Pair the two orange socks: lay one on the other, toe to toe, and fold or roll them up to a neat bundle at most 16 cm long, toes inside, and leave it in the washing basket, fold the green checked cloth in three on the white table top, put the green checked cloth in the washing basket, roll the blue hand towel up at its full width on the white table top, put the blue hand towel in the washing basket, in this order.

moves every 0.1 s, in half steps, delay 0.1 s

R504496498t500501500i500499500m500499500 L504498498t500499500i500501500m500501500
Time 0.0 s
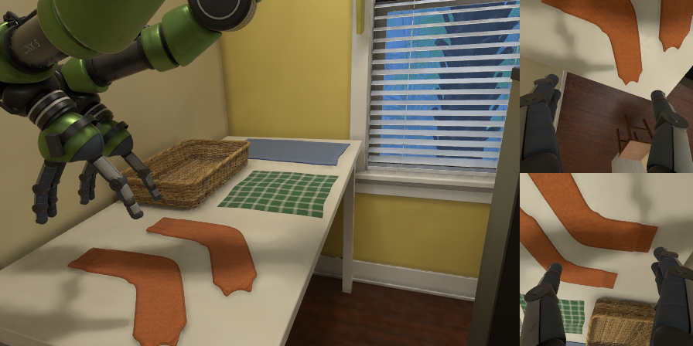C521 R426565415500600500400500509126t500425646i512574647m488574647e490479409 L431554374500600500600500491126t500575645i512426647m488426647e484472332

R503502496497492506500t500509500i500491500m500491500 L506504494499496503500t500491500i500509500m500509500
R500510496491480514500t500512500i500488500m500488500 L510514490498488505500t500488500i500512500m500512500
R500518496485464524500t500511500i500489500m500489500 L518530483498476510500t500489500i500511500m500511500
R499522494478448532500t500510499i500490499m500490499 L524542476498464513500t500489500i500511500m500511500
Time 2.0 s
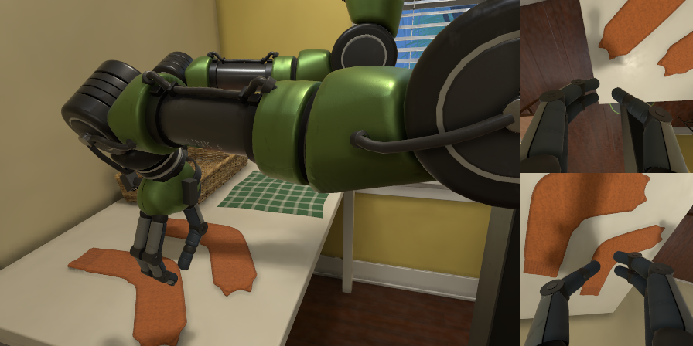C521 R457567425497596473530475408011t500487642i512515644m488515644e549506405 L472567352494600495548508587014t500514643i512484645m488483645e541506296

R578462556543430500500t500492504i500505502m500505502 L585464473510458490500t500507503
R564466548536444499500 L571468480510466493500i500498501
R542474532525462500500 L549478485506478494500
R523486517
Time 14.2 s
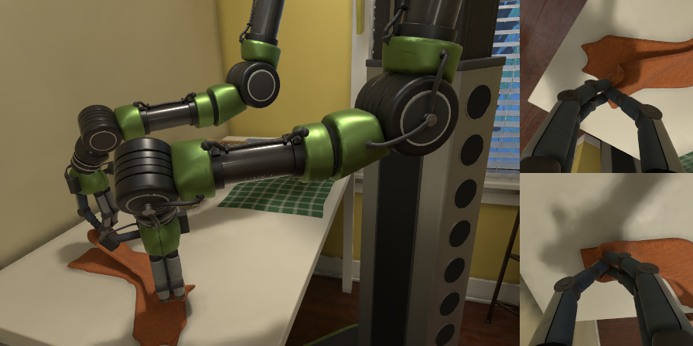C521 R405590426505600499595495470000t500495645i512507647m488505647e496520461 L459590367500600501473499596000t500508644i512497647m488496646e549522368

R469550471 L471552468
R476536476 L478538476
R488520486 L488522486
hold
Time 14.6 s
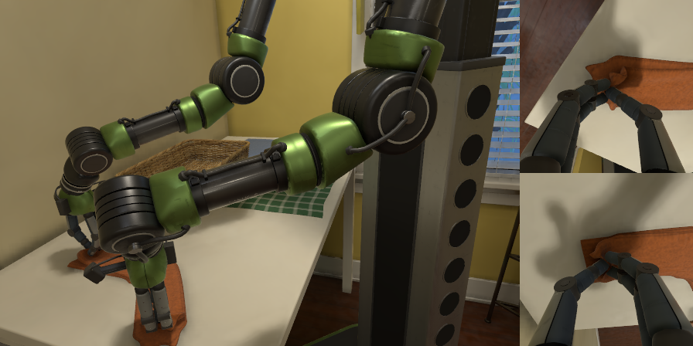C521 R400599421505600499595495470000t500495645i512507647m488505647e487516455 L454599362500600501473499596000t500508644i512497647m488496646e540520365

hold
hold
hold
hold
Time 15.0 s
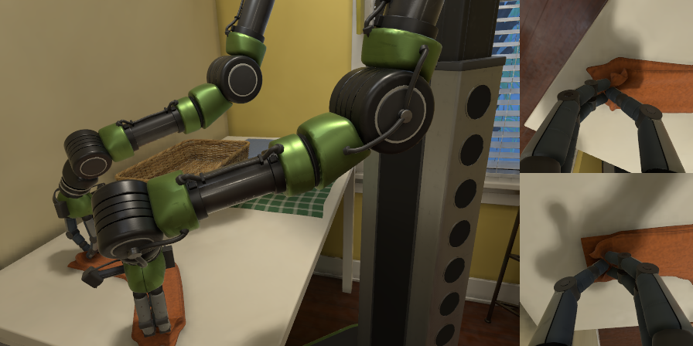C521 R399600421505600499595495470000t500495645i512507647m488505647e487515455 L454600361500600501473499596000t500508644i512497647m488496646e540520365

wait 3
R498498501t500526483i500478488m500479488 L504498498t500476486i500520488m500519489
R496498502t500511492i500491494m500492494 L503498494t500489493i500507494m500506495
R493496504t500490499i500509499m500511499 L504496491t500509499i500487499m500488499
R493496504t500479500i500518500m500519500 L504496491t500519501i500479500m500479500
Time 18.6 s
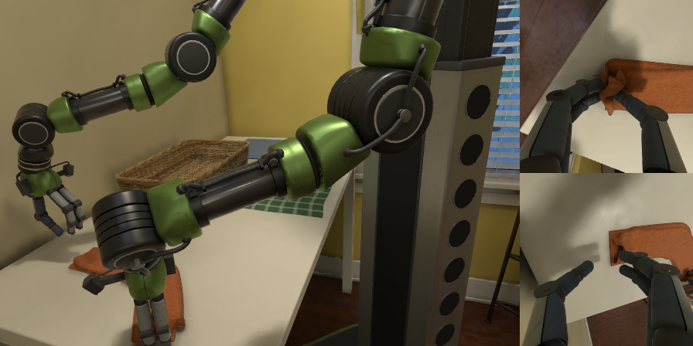C521 R386587426529595491591470472036t500473645i512526646m488526646e464502453 L454602361499600503473497596010t500514645i512488647m488487647e539519365

L504504500t500495500i500506500m500505500
Lt500501500i500506500m500505500
L504504500496498497500i500506500m500505500
Lt500502500i500507499m500505500
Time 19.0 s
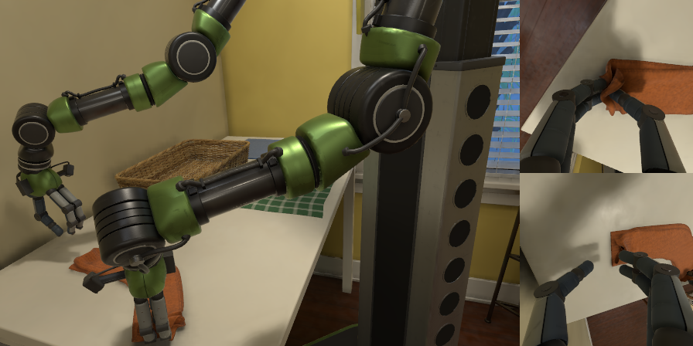C521 R386587426529595491591470472036t500473645i512526646m488526646e464502453 L454602361499600501473499596003t500512645i512493647m488492647e539519365

Li500507499m500506499
L504504500497500499500m500506500
Lm500506500
Lt500491496i500510495m500508496
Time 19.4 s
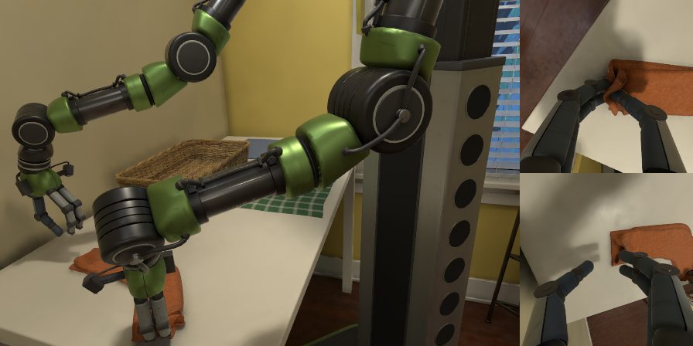C521 R386587425529595491591470472036t500473645i512526646m488526646e464502453 L454602361500600500472500596000t500514645i512496648m488496648e539519365

Lt500480491i500518491m500515491
Lt500472485i500524486m500521487
Lm500520488
hold
Lt500475486
hold
L500492504503498501500
L496476514510494502500
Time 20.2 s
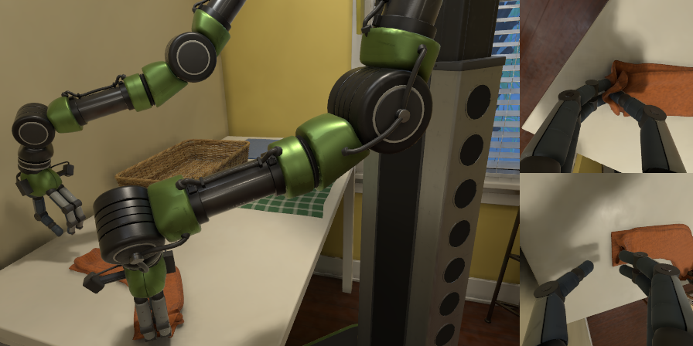C521 R386587426529595491591470472036t500473645i512526646m488526646e464502453 L454602361500600500472500596000t500511644i512498647m488498646e539520365

L487452527516488505500
L479430541520484508500
L467418554514478506500
L461418566505474502500
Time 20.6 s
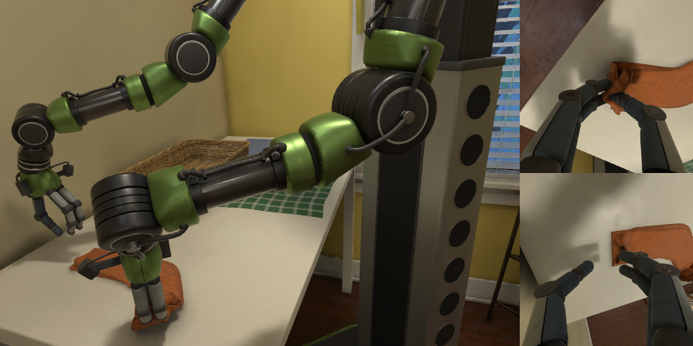C521 R386587425529595491591470472036t500473645i512526646m488526646e464502453 L451593367497600508465491593000t500511644i512498647m488498646e541520366

L455424576496472497500
L453434582488470495500i500522487
L449448584485470492500
L449466586485470492500
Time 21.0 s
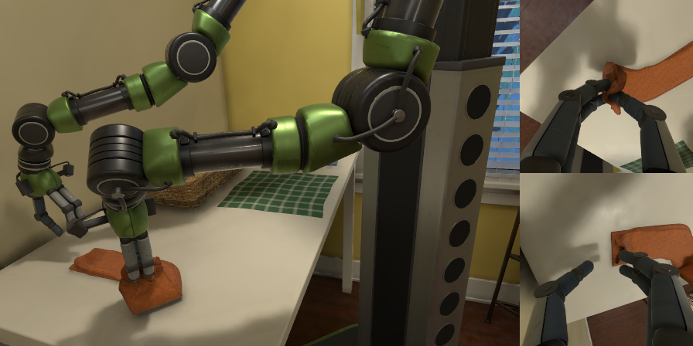C521 R386587426529595491591470472036t500473645i512526646m488526646e464502453 L443582379498600503450496587000t500511644i512498647m488498646e539520370

L446488590486470491500
L445508593486472491500
L445524593488472490500
L444536591488472490500
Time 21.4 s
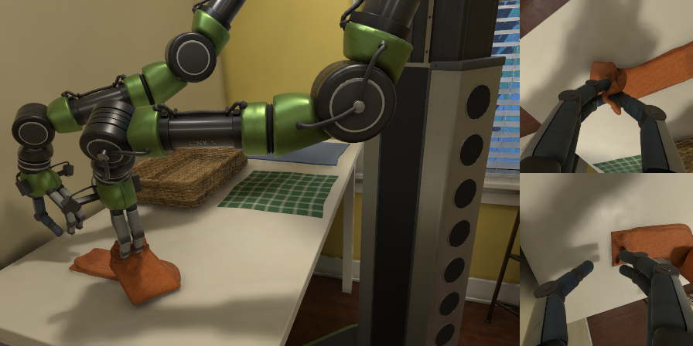C521 R386587426529595491591470472036t500473645i512526646m488526646e464502453 L434582393504600496437506578000t500511644i512498647m488498646e529516375

L447550587488472490500
L450562581489474492500
L461562566492478493500
L471554552495482496500
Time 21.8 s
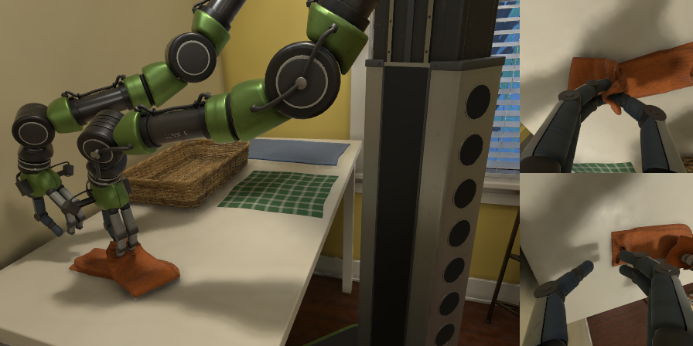C521 R386588426529595491591470472036t500473645i512526646m488526646e464502453 L426591406511599490427514567000t500511644i512498647m488498646e514507383

L486538533
L495520516499494498500
hold
hold
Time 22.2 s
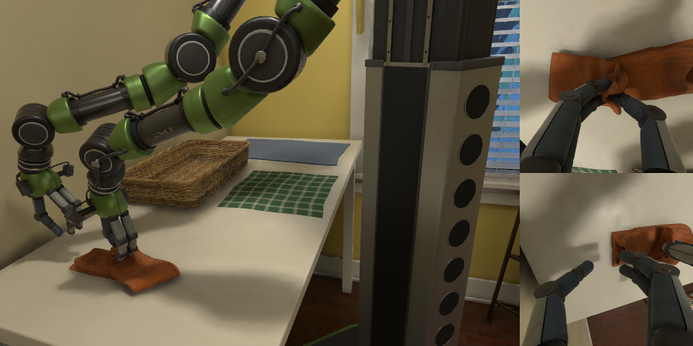C521 R386588426529595491591470472036t500473645i512526646m488526646e464502453 L423596410513599490424517563000t500511644i512498647m488498646e506501387

hold
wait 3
L504496498
L505496497
hold
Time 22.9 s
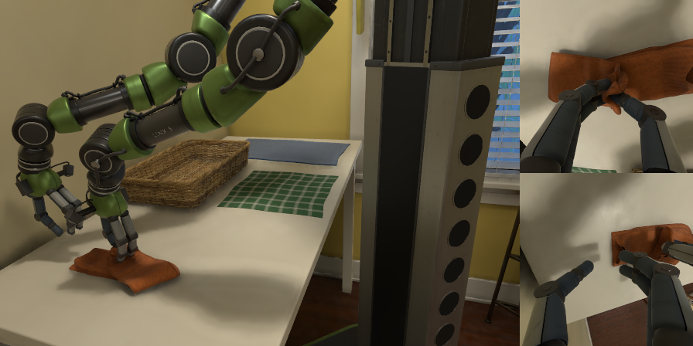C521 R386588426529595491591470472036t500473645i512526646m488526646e464502453 L423596410513599490424517563000t500511644i512498647m488498646e506501387

hold
hold
hold
L498496501501500502500t500479489i500518490m500515491
L497496504502500504500t500493496i500501496m500500497
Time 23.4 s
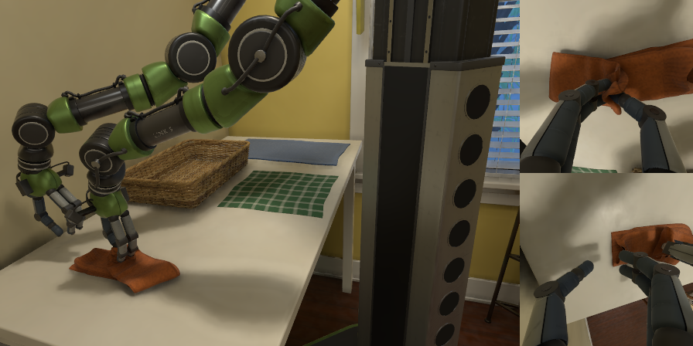C521 R386588426529595491591470472036t500473645i512526646m488526646e464502453 L423596410513599490424517563000t500511644i512498647m488498646e506501386

L494494506t500508501i500484499m500484500
L495494507503500505500t500513502i500480500m500480501
L493494508t500516503i500479501m500480501
L493490508505500504500t500509502i500489501m500490501
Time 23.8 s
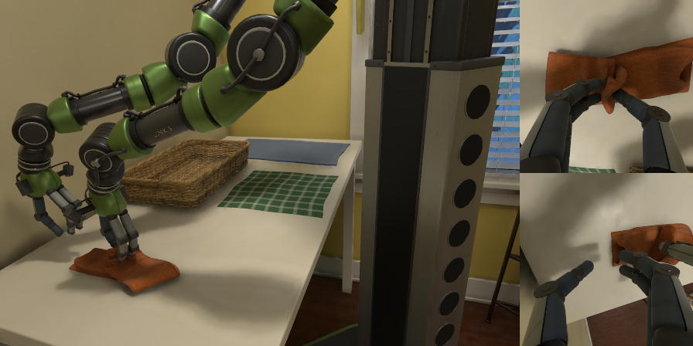C521 R386587426529595491591470472036t500473645i512526646m488526646e464502453 L422596411511599491424514563024t500521645i512480647m488480647e506501387

L490466507506500506500t500503500i500496500
L495442503506502508500
L508430482506508508500i500501500m500501500
L530432454506516506500
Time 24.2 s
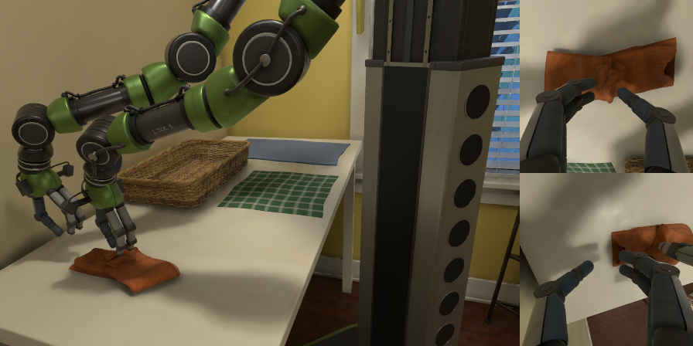C521 R386588426529595491591470472036t500473645i512526646m488526646e464502453 L420589412507600494424509565031t500524645i512476647m488476647e510505385

L551448425505524504500
R506498499 L565460402505530504500
R516506496503500505500 L573470391505534504500
R531514490504500512500 L577474384504534503500
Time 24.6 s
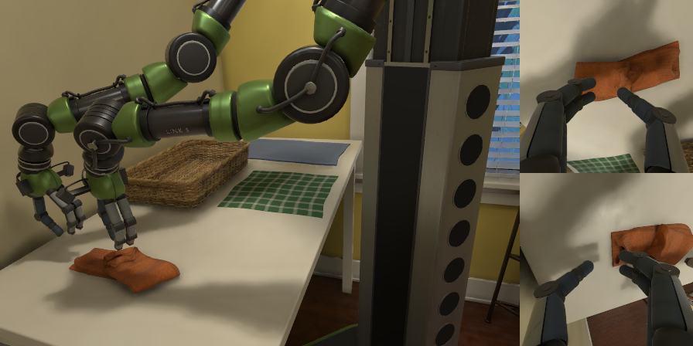C521 R386588426529595491591470472036t500473645i512526646m488526646e465503453 L429582399503600496434505575030t500524645i512477647m488477647e524514377

R551526484507500521500 L577476384504536503500
R562534480508500528500 L577476384504536503500
R562540480510500527500 L577476386504536503500
R552542483508500523500 L576476387503534501500
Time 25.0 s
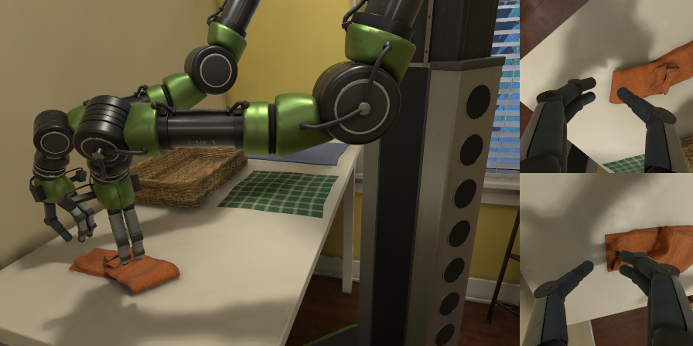C521 R394593423517598495594483471036t500473645i512526646m488526646e478512454 L441578381501600498450502587030t500524645i512477647m488477647e536519371

R536546490506500515500 L575476385503534501500
R520546496503500510500 L572478389504534500500
R510540497 L563482405504530500500
R504530500 L547486427502522499500
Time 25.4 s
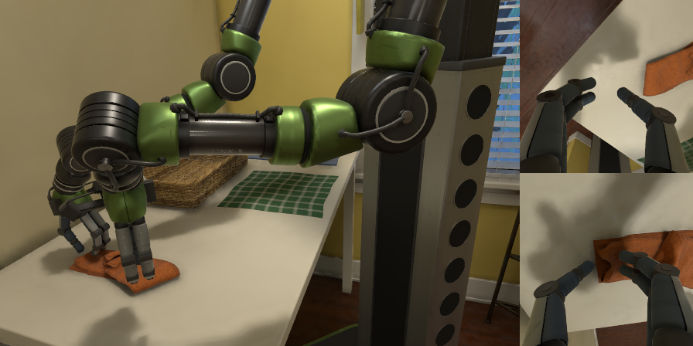C521 R398600422510600497595490470036t500473645i512526646m488526646e483514454 L452574363499600500467500594030t500524645i512477647m488477647e543521367

L531490456500514500500
L516494478
Rt500500501
hold
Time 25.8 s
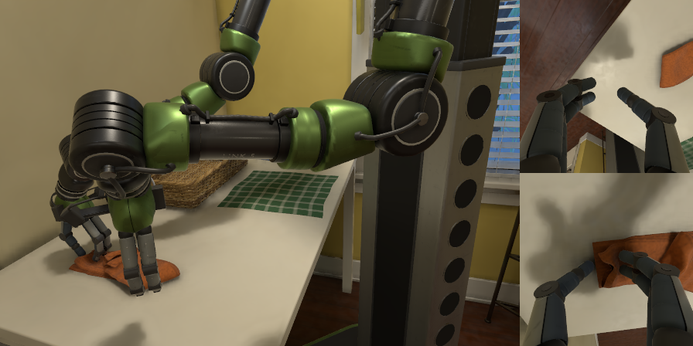C521 R398602422509600497595491470035t500473645i512526646m488526646e483514454 L456573358499600500473499596030t500524645i512477647m488477647e544521365

R503504501
hold
Rt500499501
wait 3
Rt500498501 L498500501
hold
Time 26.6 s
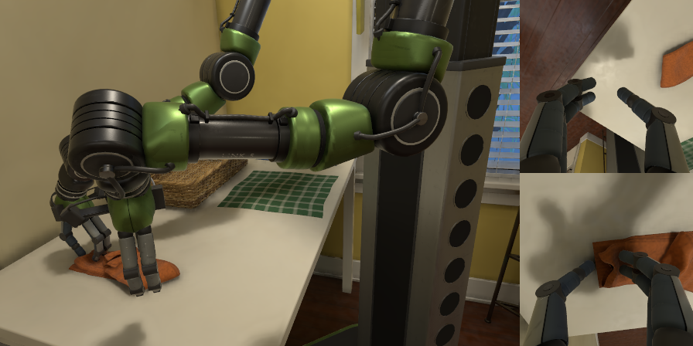C521 R398602422508600498595491470034t500474645i512526646m488526646e483514454 L456573357499600500473500596030t500524645i512477647m488477647e544521365

hold
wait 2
Rt500505500i500496500m500495500
hold
Rt500505500i500496500
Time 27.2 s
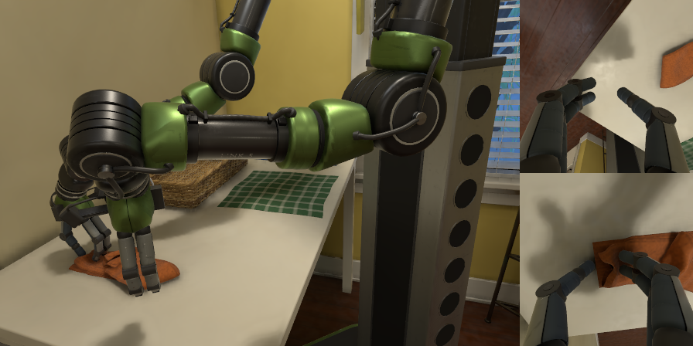C521 R398602422508600498595491470032t500475646i512524646m488524646e482513454 L455573358499600500473500596030t500524645i512477647m488477647e543521365

Rt500505500i500496500m500495500
Rt500505500i500496500m500495500
Rt500505500i500496500m500495500
Rt500505500i500496500m500495500
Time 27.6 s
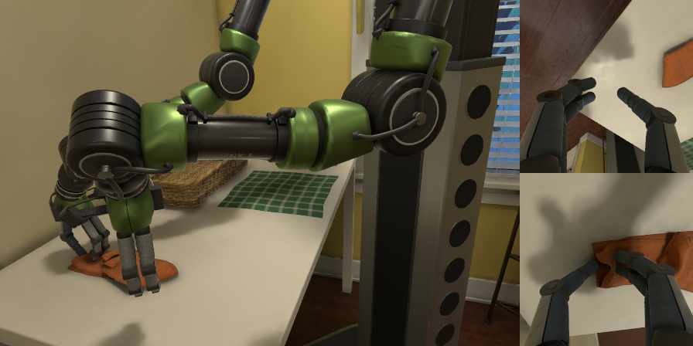C521 R398602421508600497595491470023t500480645i512520646m488520647e482513454 L455573357499600500473500596030t500524645i512477647m488477647e543521365

Rt500505500i500496500m500495500
R504504503498500496500t500505500i500496500m500495500
Rt500505500i500496500m500495500
Rt500505500i500496500m500495500
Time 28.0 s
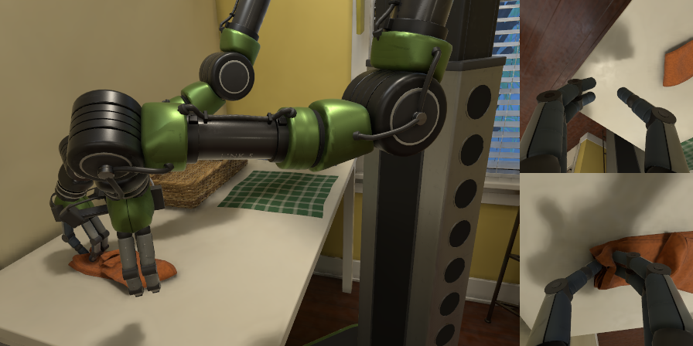C521 R398602421509600497595490470012t500486645i512516646m488515647e482513454 L455573357499600500473500596030t500524645i512477647m488477647e543521365

Rt500505500i500496500m500494500
Rt500505500i500496500m500494500
Rt500505500i500496500m500494500
Rt500505500i500496501m500500499
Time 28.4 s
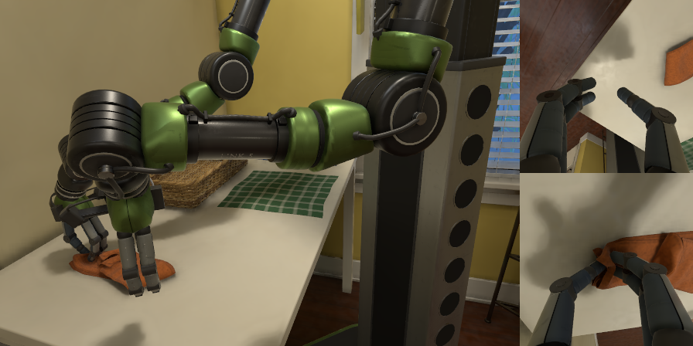C521 R398602421510599496595489470004t500491646i512512646m488511647e482513454 L455573357499600500473500596030t500524645i512477647m488477647e543521365

R504504503502500499500t500506499i500495500m500500499
Rt500507499i500494500
R504504503t500506497i500495498m500495498
Rt500516491i500487494m500486495
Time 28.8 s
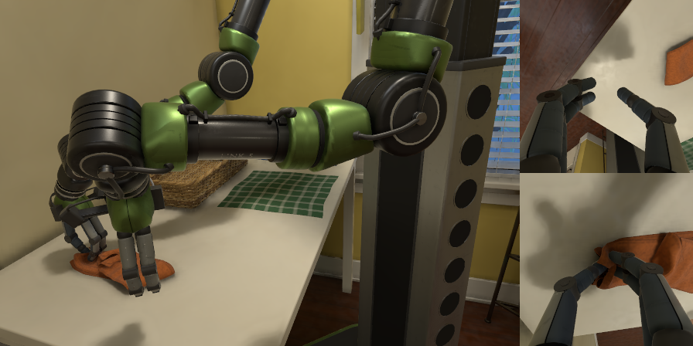C521 R398602421510599497595489470001t500494647i512511648m488513647e482513454 L455573357499600500473500596030t500524645i512477647m488477647e543521365

Rt500525483i500479489m500478490
Rt500528482i500477488m500476489
Rt500527482
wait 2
R512484498499502498500
R524464494
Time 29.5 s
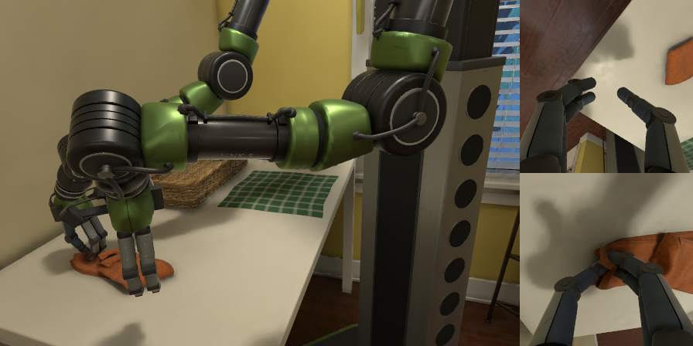C521 R398601421510599497595489470000t500496645i512509646m488511646e482513454 L455573357499600500473500596030t500524645i512477647m488477647e543521365

R543436486499506498500i500478489
R557416479501506502500
R575410471503508505500
R588414465504508512500
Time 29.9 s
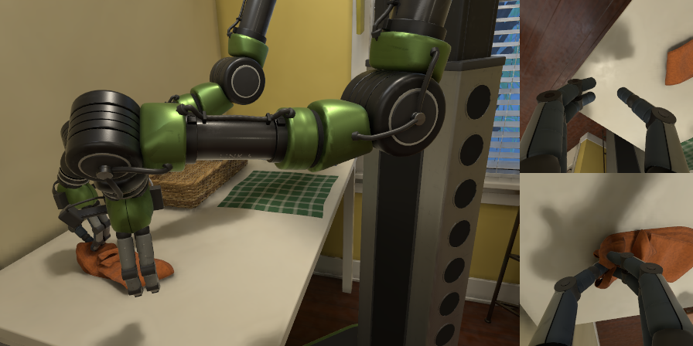C521 R406591419510599497594490467000t500496645i512509646m488510646e491518457 L455573358499600500473500596030t500524645i512477647m488477647e543521365

R596428463507508517500
R601444460510510522500
R605470460511510526500
R609494458512510527500
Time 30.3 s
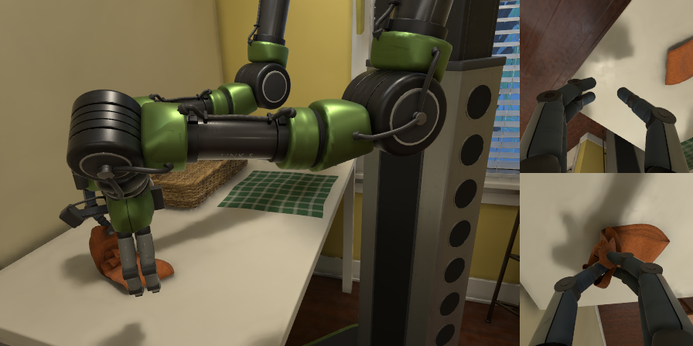C521 R421581412498600501593502462000t500496645i512509646m488510646e505521460 L455573357499600500473500596030t500524645i512477647m488477647e543521365

R611518457513508529500
R611536457514508531500
R604554458516508534500
R594568464516508534500
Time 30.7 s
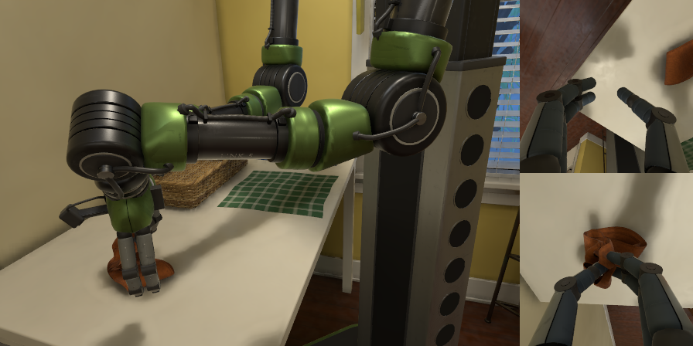C521 R438585406482598509589520459000t500496645i512509646m488510646e514523463 L455573357499600500473500596030t500524645i512477647m488477647e543521365

R574566469514506531500
R554556478510504524500
R532536488506502515500
hold
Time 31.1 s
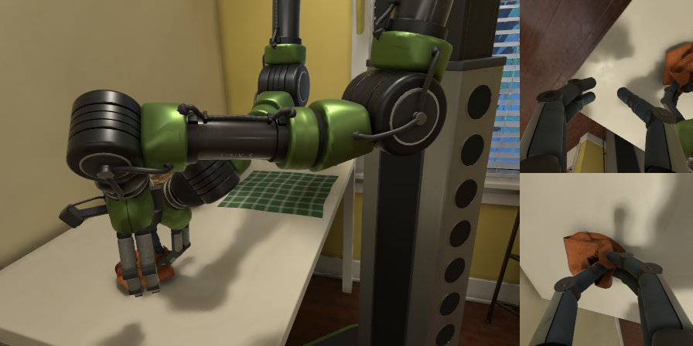C521 R448595402467593517583537458000t500496645i512509646m488510646e515523460 L455573357499600500473500596030t500524645i512477647m488477647e543521365

hold
R503500501
R503498501500500500500
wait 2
R501500502
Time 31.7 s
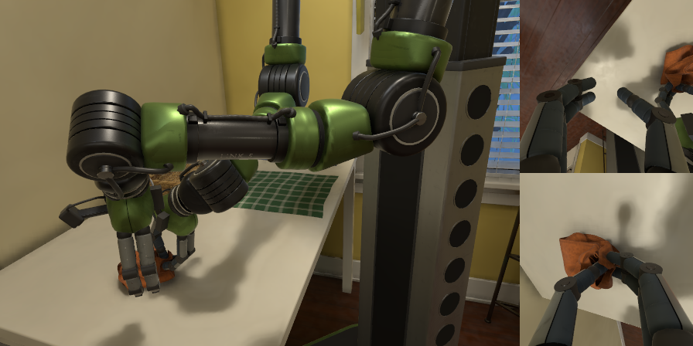C521 R448595402466593517583538459000t500496645i512509646m488510646e515522460 L455573357499600500473500596030t500524645i512477647m488477647e543521365

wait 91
R504498500t500518490i500487495m500486495
R508498498t500482506i500519506m500518506
R510496497t500442504i500555504m500549505
R510496497t500433501i500560500m500560500
